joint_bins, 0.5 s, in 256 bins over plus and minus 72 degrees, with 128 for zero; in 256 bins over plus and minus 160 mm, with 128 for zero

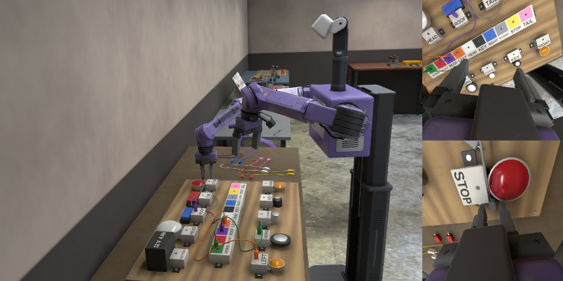R joints 95 3 56 49 -40 -82 -21, 620 -54 49, -1 0 -100, 99 -11 -1, 28. L joints 130 68 66 113 -37 -104 27, 466 268 285, 13 -16 -98, -75 -66 1, 94. Torso joints 745. Base. Camera 575 1672 749, 1 -96 -29, -100 0 -4

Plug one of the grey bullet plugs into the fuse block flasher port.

125 126 127 124 128 129 126 75 128 128 128 128 128 128 128 255 128 128 128 128
